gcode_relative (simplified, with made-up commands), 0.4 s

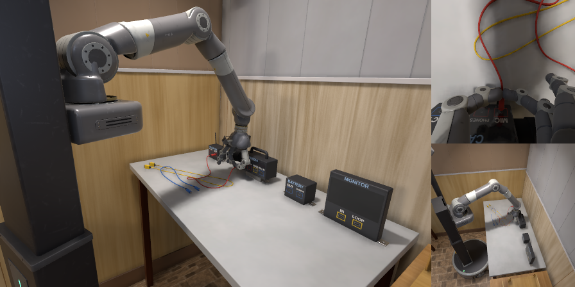R 653 -117 51, -3 7 -100, 35 94 5, 0, tips 0 -12 158, 30 95 176, 0 8 161, -30 95 176. Base. Camera -276 -614 462, 80 53 -27, 56 -83 2

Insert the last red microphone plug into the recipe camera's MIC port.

G91 G1 X0.7 Y-0.4 Z3.5 A-0.1 B-0.2 C0.5 S0.3
M100 (thumb) 0.0 11.9 -8.0
M100 (index) 0.0 4.4 -1.1
M100 (middle) 0.0 -17.6 -14.9
M100 (ring) 0.0 3.2 -1.8
